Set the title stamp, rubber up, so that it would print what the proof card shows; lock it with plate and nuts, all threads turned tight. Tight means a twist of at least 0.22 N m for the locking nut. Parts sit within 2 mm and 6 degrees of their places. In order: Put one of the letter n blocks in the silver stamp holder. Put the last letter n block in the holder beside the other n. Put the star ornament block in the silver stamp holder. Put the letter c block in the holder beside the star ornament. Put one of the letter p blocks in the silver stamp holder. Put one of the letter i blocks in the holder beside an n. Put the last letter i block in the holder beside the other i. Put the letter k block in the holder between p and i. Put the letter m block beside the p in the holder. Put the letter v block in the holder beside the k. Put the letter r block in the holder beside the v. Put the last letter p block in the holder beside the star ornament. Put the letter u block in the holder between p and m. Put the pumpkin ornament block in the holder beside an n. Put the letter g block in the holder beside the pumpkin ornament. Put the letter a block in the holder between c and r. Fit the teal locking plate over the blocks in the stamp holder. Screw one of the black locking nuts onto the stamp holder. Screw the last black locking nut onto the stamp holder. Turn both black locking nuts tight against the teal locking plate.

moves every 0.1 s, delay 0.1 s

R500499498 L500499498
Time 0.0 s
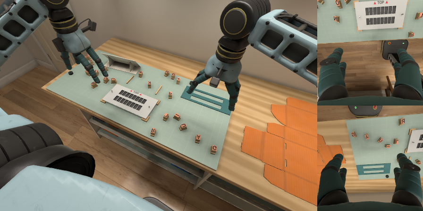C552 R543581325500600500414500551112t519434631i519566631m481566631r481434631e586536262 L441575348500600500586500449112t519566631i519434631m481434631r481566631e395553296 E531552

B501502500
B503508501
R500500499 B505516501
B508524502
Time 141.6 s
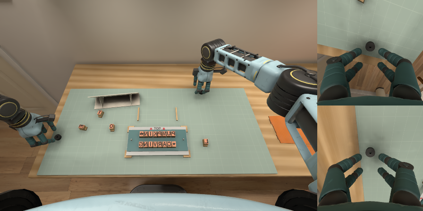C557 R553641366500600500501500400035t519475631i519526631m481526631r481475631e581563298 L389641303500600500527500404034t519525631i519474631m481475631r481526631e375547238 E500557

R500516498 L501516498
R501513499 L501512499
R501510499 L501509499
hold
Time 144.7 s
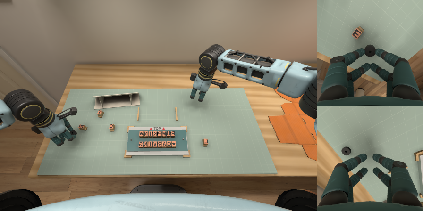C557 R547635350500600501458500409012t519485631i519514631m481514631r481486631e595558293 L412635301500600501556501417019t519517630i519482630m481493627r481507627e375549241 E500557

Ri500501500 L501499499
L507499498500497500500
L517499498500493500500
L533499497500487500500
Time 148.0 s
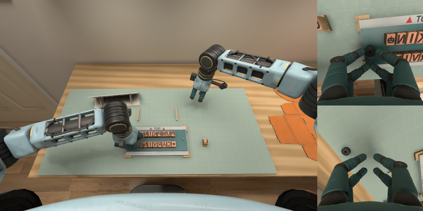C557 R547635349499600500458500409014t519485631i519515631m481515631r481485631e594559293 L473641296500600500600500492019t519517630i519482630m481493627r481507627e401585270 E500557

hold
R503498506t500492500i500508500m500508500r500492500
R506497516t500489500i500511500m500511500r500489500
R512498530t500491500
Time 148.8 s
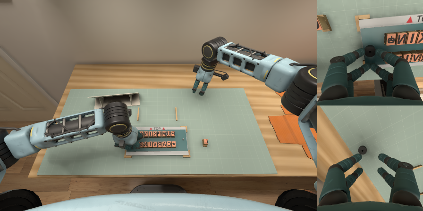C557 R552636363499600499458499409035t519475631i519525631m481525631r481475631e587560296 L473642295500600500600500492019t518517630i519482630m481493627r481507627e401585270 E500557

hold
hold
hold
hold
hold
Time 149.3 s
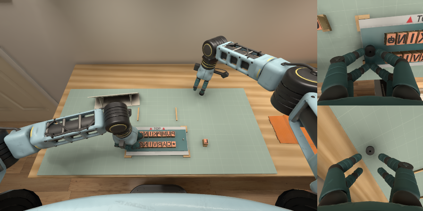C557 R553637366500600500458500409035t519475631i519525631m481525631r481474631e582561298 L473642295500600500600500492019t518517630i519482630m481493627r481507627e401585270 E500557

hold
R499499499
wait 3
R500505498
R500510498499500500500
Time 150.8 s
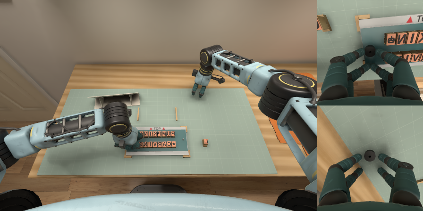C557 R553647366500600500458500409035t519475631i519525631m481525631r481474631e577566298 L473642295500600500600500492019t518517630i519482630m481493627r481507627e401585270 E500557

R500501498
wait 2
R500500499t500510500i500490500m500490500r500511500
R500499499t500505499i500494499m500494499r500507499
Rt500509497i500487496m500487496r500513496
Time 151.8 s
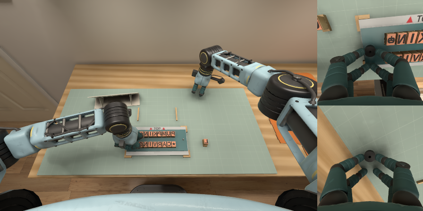C557 R553647366500600500458500409021t519481630i519518630m481514629r481486629e576566298 L473642295500600500600500492019t518517630i519482630m481493627r481507627e401585270 E500557

R500490499t500508498i500489496m500494498r500506498
R500482499t500509498i500487496m500494498r500506498
R500476498t500510497i500485495m500494498r500506498 Lt500492498i500515495
R500472499t500510497i500484494m500495498r500505498e511484500
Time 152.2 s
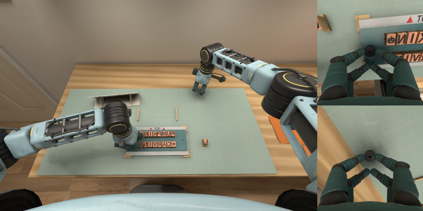C557 R553643366500600500458500409019t519482630i519518630m481507627r481493627e578565298 L473642295500600500600500492019t518517630i519482630m481493627r481507627e401585270 E500557

R500473497500501500500
R497481490500505500500i500483494
R493490479500511500500
R486496461500521500500
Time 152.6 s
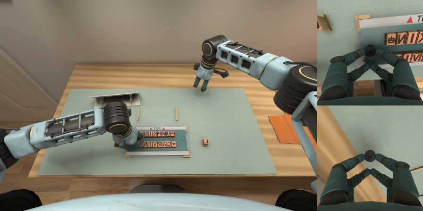C557 R552635365500600500455500411019t519482630i519518630m481507627r481494627e583560298 L473642296500600500600500492019t518518630i519483630m481493627r481507627e401585270 E500557

R479498444500530500500
R473499428499539501500e536497482
R468500418499545501500e532497482
R465500412499549501500
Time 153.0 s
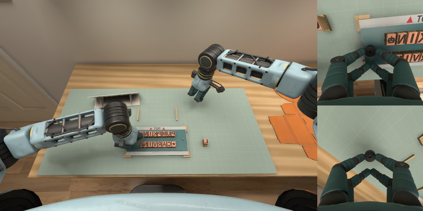C557 R547635350501600501432501427019t519482630i519517631m481507627r481494627e594559293 L473642296500600500600500493019t518518630i519483630m481493627r481507627e401585270 E500557

R464500412499550501500
R465500418498547501500
R469501427498542501500
R475505443499534501500
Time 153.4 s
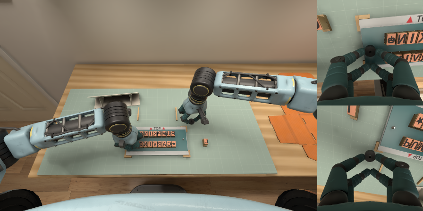C557 R535635322500600501404501474019t519482630i519517631m481507627r481494627e601560289 L473642296500600500600500493019t518518630i519482630m481493627r481507627e401585270 E500557

R482508458499525501500
R489508475
R494504487499507500500
hold
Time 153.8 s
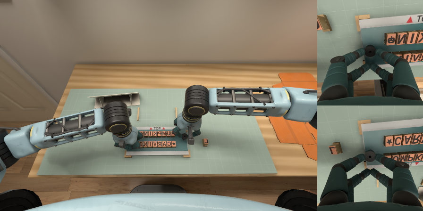C557 R528637306500600500400500506019t519482630i519517631m481507627r481494627e601564288 L473642296500600500600500493019t518518630i519482630m481493627r481507627e401585270 E500557

hold
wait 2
R501501500
R501504501
R502506501500500501500
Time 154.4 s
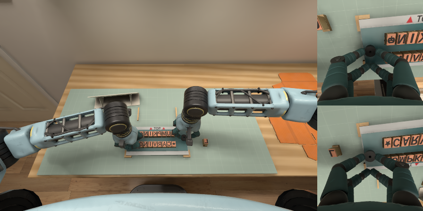C557 R528637305500600500400500508019t519482630i519517631m481507627r481494627e600565288 L473642296500600500600500493019t518518630i519482630m481493627r481507627e401585270 E500557

R501506500
R501506500
R500506499
R500506499
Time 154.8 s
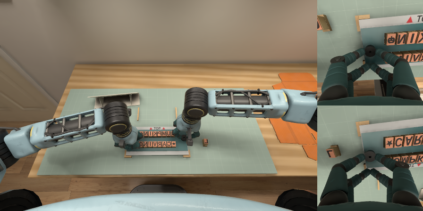C557 R528639306500600500400500508019t519482630i519517631m481507627r481494627e600565287 L473642296500600500600500493019t518518630i519482630m481493627r481507627e401585270 E500557

R500505499
R500505499
R500504499
hold
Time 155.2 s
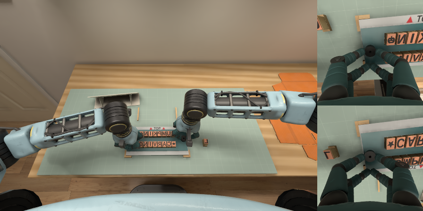C557 R528641306499600500400499508019t519482630i519517631m481507627r481494627e600566287 L473642296500600500600500493019t518518630i519483630m481493627r481507627e401585270 E500557

hold
R502501499500511500500 L498500500500511501500
R504501499500524500500e503501497 L496500501500524501500
R507501497500541500500e504503495 L494500502500541500500
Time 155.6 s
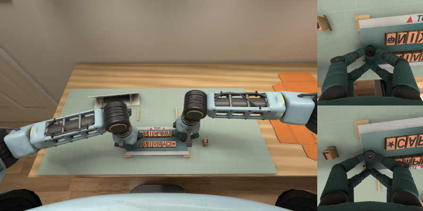C557 R528642306499600500401499511019t519482630i519517631m481507627r481494627e600567287 L473642296500600500599500490019t518518630i519483630m481493627r481507627e401585270 E500557

R509501495500555500500 L492500504500555500500
R509501493500564500500 L491500505499564500500
R508501492500568500500 L492500507499568500500e494482509
R507501490499569500500 L494500509500569500500e496482510
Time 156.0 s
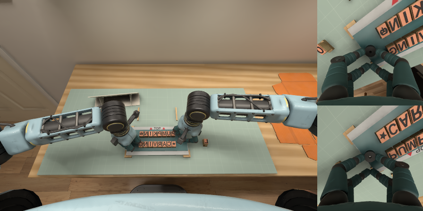C557 R531642305499600500421500561019t518482630i519517631m481507627r481494627e602568285 L471642297500600500579500439019t518518630i519483630m481493627r481507627e399581272 E500557

R505501489499569500500 L496500510500569500500e498483511
R502501489500570500500 L498501511500569500500e500486511
R500501488500570499500 L500501511500569500500e502488512
R498501489500570500500 L502500510500569500500e504489512
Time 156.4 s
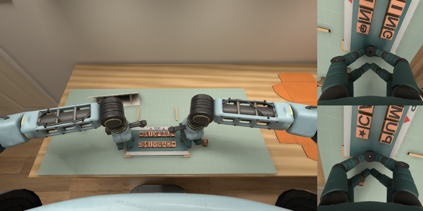C557 R533642302499600500487500599019t518482630i519517631m481507627r481494627e605572281 L469642300500600500512500401019t518518630i519483630m481493627r481507627e398576275 E500557

R496501489500570500500 L504500510500569500500e506490513
R494501491500570500500 L506500509500569500500e508490513
R492501492499569500500 L508501508500569500500
R491501494499569500500e492516495 L509501506500569500500
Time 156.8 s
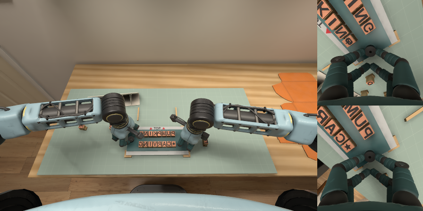C557 R531642298499600500562500579019t518482631i519517631m481507627r481494627e605577278 L470642304500600500438500422019t519518630i519483630m481493627r481507627e399572279 E500557

R490501495500566500500e491516496 L509501504500566500500
R493501497500548500500 L507500502500547500500
R496501499500527500500 L504500501500526500500
L501500500
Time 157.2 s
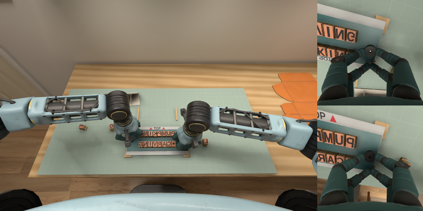C557 R529642297499600500598501518019t518482631i519517631m481507627r481494627e602582276 L473642305500600500401500483019t519518630i519483630m481493627r481507627e402569283 E500557

hold
hold
hold
R501500500500492500500t500505498i500492497m500498499r500502499 L498500499500491500500t500495498i499507497m500501499r500499499
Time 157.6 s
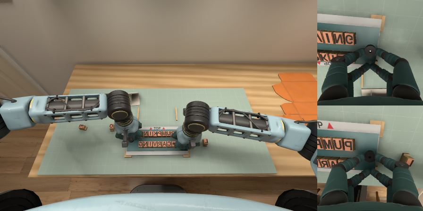C557 R528642297499600500600501509019t518482631i519517631m481507627r481494627e602582276 L473642305500600500400500492019t519518630i519483630m481493627r481507627e402569284 E500557

R503500500500481500500t500501500i500501500m500499500r500499500 L497499499500481500500t500501500i500501500m500499500r500499500
R506500502500463500500t500498500i500502500m500502500r500498500 L494499497500463500500t500502500i500498500m500498500r500502500
R508500503500447500500t500496500i500504500m500504500r500496500 L492499496500447500500t500504500i500497500m500497500r500504500
R509500505500436500500m500504500r500497500e506483507 L491500493500436501500e492507489
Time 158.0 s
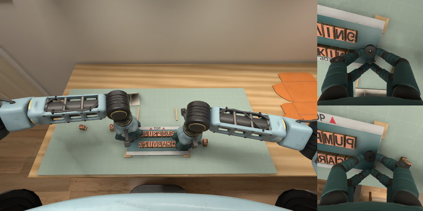C557 R529642296499600500598501521021t518481631i519518631m481507627r481493627e603581276 L473642305500600500402500479021t519519630i519481630m481492627r481507627e401570282 E500557

R509499506500432500500i500502500e505482509 L492500492500431501500e493507489
R507499508501430500500t500501500m500507502r500493502e503482509 L494500490500430501500t500500501m500493502r500507502
R505499509501429500500t500501500m500509503r500491503e501484509 L495500489501430500500m500490503r500509503
R502499510501429500500i500501500m500509503r500490503e499486510 L497500488501430500500i500499500m500490503r500509503
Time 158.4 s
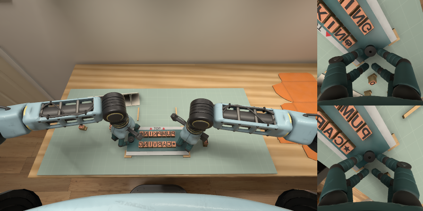C557 R532642299500600500551501586027t518478631i519521631m481512627r481489627e605575278 L470642303500600499449499414027t519522630i519479630m481489627r481511627e399573279 E500557

R500500510500429500500t500499500m500507502e497487511 L499500488501429500500m500493502r500507502
R498500510500429500500e495488512 L502499488500429500500t500501500i500499501m500496502r500505502
R496500510500429500500m500503501r500497501e493489512 L504499489500429500500m500497501
R494499509500430500500e492490512 L506500489500429500500
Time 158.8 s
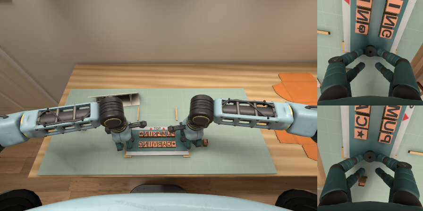C557 R532642302500600500473500596028t518478631i519522631m481520630r481480630e604571282 L469642299500600500527500404027t519522631i519478631m481480630r481520630e398576275 E500557

R493499507500430500500e491490512 L508500491500429500500
R491499505501429500500e490489513 L510500493500430500500
R490500503501433500500 L510500495500433501500
R493501502500452500500 L507501496500452501500
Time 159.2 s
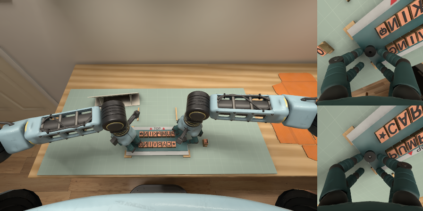C557 R530642305500600500411500546028t518478631i519522631m481522631r481478631e601567286 L472642296500600500589500454029t519523631i519478631m481478631r481522631e399582272 E500557

R496502500500474500500 L504502497
R499502500 L502502498500490500500
hold
R500501499500499500500
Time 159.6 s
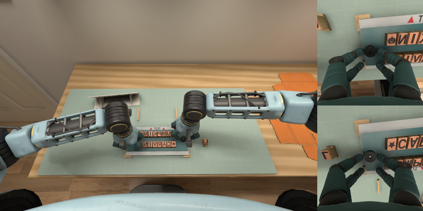C557 R528642306500600500400500507028t518478631i519522631m481522631r481478631e599566288 L473642296500600499600500493029t519522631i519478631m481478631r481522631e402585271 E500557

hold
hold
Ri500500501m500502501
R500500498t500504500i500496500m500496500r500504500 Lt500495500i500506500m500505500r500495500
R500499498500501500500 L500499500501501500500
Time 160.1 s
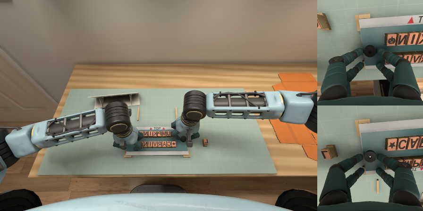C557 R528642306499600500400499505028t518478631i519522631m481521631r481478631e599566288 L473642296500600499600500494028t519522631i519478631m481478631r481522631e401585271 E500557

R500499498500503499500t500504500i500495500m500495500r500505500 L499498500501502500500i500506500r500495500
R501499499500505499500t500504500i500496500m500496500r500504500 L499498499501504500500i500500499m500505500r500495500
R502499499500511500500t500499500i500501500m500496500r500504500 L498498499500510500500t500497499i500505498m500503499r500497499
R503499498500520500500t500503499i500495498m500496499r500504499 L497499500500520500500t500493498i500511496m500508497r500492497
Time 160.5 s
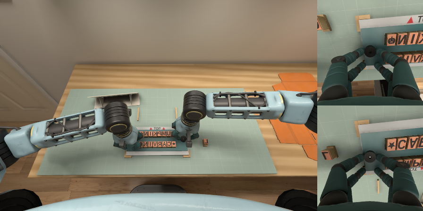C557 R528642306500600500400500507022t518481631i519519631m481517631r481483631e599566288 L473642296500600500600500492022t519519631i519481632m481483631r481517631e401585270 E500557

R505499497500534500500t500507497i500488495m500491496r500509496 L495499501500534500500t500489496i500518494m500513495r500487495
R507499496500548500500t500511496i500483494m500487494r500513494 L493499502500549500500t500488496i500518494m500513495r500487495
R509500494500559500500t500509497i500487496m500491496r500509496 L492499504500559500500t500488496i500518493r500490496e493483508
R508499492500565500500t500509498i500486496m500494498r500506498 L492499506500565500500
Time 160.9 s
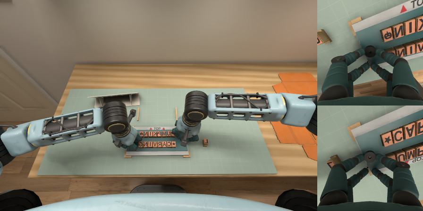C557 R530642305500600500408500540020t518482630i519518630m481509628r481491628e601568286 L472642296500600500592500460019t519518631i519483631m481493627r481507628e400583271 E500557

R507499490500568500500t501510496i500485494m500495498r500505498e508508489 L493499508500567500500
R505499489500569500500t501510497i500484494e506508490 L494499509500568500500
R503500489500569500500e505509491 L496499510500568500500
R501500488500568500500 L498499510500568500500
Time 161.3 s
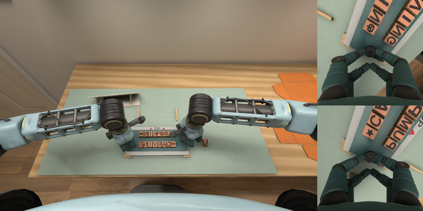C557 R532642303500600500461500592019t518483630i519518631m481506627r481493627e604571282 L469642299500600500539500408019t519518631i519483631m481494627r481506627e398577274 E500557

R499499488500568500500 L501499510500568500500
R497499489500568500500 L503499510500569500500
R495499490500569500500 L505499509500569500500e506488513
R493500491500569500500 L507499508500569500500e508488514
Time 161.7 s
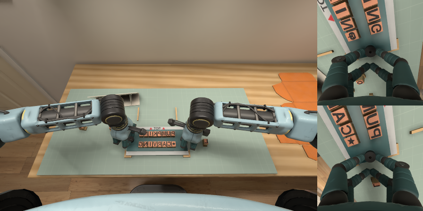C557 R532642299500600500528500596019t519483630i519518631m481506627r481493627e605575279 L469642302500600500472500404019t519518631i519483631m481494627r481506627e398574277 E500557

R492500492500569500500 L508499507500568500500e509489514
R490500494500569500500 L509499505500568500500e509489514
R492499496500557500500 L508499503500556500500e508492511
R495499497500536500500 L505499501500536500500
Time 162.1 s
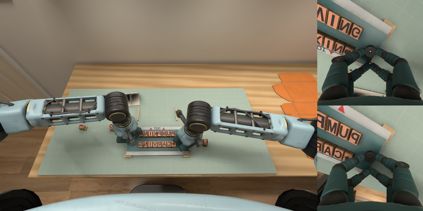C557 R529642297500600500592500538019t519483631i519518631m481506627r481493627e603581276 L472642305500600500408500461019t519518631i519483631m481494627r481506627e401570282 E500557

hold
R499500499 L501499500
hold
hold
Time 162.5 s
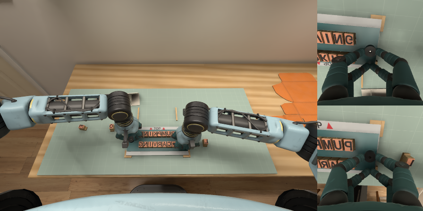C557 R528642296500600500600500508019t519482631i519518631m481506627r481493627e601583275 L473642305500600500400500492019t519518631i519483631m481494627r481506627e402569284 E500557

R501499499500492500500t500508498i500488496m500497499r500503499 L498498500500491500500t500491497i500513496m500504499r500496499
R503498500500481500500t500503500i500496499m500499500r500501500 L497498499500480500500t500497499i500505499m500501500r500499500
R506498501500463500500t500499500i500501500m500501500r500499500e506487505 L494498498500462500500t500501500i500499500m500499500r500501500
R508498502500447500500t500497500i500503500m500503500r500497500e508483507 L492498496500446500500t500503500i500497500m500497500r500503500
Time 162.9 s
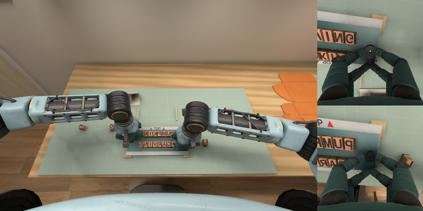C557 R528642296500600500599500516020t519482631i519518631m481506627r481493627e602583276 L473642305500600500401500484020t519518631i519482632m481493628r481506628e402569283 E500557

R509499504500436500500t500496499i500503499m500504500r500496500e508481508 L491498494500435500500t500505500i500495500m500495500r500505500
R508500506500431500500 L492499491500431500500
R507500508500430500500t500499500i500501500m500507501r500494501 L494500490500430500500t500501500i500498500m500493501r500507501
R506500509500429500500m500509502r500492502 L495500489501430500500m500492502r500508502
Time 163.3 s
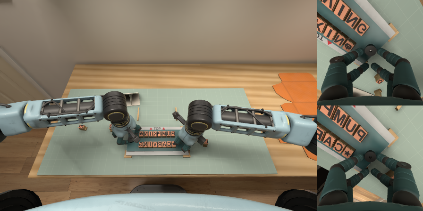C557 R531642298500600500568500573027t519478630i519521631m481510627r481490627e604577278 L470641304500600500432500426029t519523631i519478632m481489628r481510628e399572280 E500557

R503499510500429500500m500509503r500491503 L497500488500429500500m500492502r500509502e496510489
R501499510500429500500m500507502r500492502 L499500488500429500500m500493502r500507502e498510490
R498499510500429500500m500505502r500495502 L502500488500429500500e500512491
R496499510500429500500t500499500r500497501 L504500488501429500500m500497501r500503501e502514491
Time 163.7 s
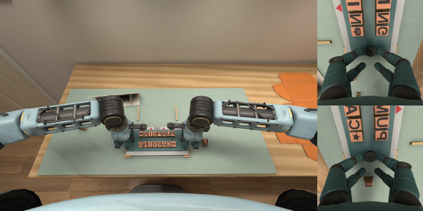C557 R532642301500600500493500600027t519478631i519522631m481519630r481481630e604572281 L469641300500600500507500400029t519522631i519477632m481481630r481519630e398575276 E500557

R494499509500429500500i500501500m500502501r500498501 L506500489500429500500e504516492
R493500508500430500500 L508500491500429500500e507517493
R491500505500430500500m500501500 L510500493500430500500e509518494
R490500504500433500500 L510500495500433500500e510518494
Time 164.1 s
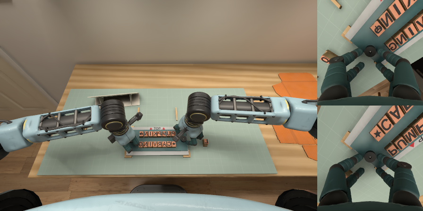C557 R531642304500600500423500564029t519477631i519522631m481521631r481478631e602569285 L471641297500600500577500437029t519522631i519477632m481479631r481521631e399580273 E500557

R493500501500452500500 L507500496500452500500
R496500501500473500500
hold
L501500499501497500500
